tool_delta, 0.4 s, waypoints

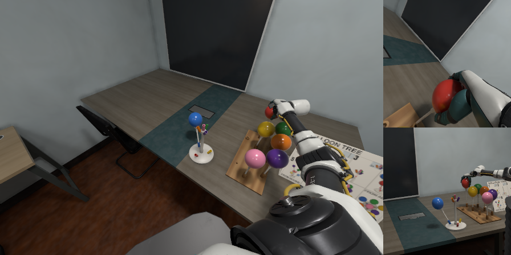R 511 494 660, 6 94 33, 16 -34 93, 81, tips 15 0 124, 21 96 126, 4 96 125, -13 93 122, -27 91 109. Base. Camera 750, 0 69 72, 100 0 0

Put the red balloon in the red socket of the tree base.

R576511453499502482484t499505500i500498500m500497500r500498500l500502499 B500500500
